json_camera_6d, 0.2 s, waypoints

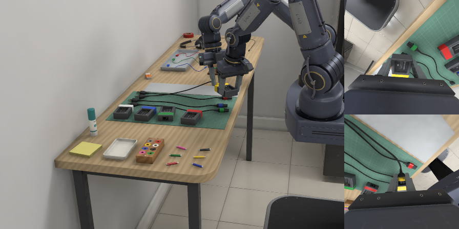R 175 -125 1787, 14 98 17, 92 -19 33, 19. L 211 -92 1706, -6 79 61, -92 19 -33, 54. Base. Camera 1484, -4 -92 -40
{"right": {"position": [0.175, -0.125, 1.787], "rotation": [-0.358, -0.106, 0.928, 0.923, -0.190, 0.334], "gripper": 0.019}, "left": {"position": [0.211, -0.092, 1.706], "rotation": [0.376, 0.578, -0.724, -0.925, 0.188, -0.331], "gripper": 0.054}, "base": [0.000, 0.000, 0.000]}

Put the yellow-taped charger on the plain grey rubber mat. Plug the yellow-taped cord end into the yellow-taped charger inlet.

{"right": {"position": [0.176, -0.124, 1.785], "rotation": [-0.368, -0.099, 0.925, 0.918, -0.195, 0.345], "gripper": 0.000}, "left": {"position": [0.211, -0.092, 1.707], "rotation": [0.370, 0.582, -0.725, -0.927, 0.183, -0.327], "gripper": 0.045}, "base": [0.001, 0.001, 0.000]}
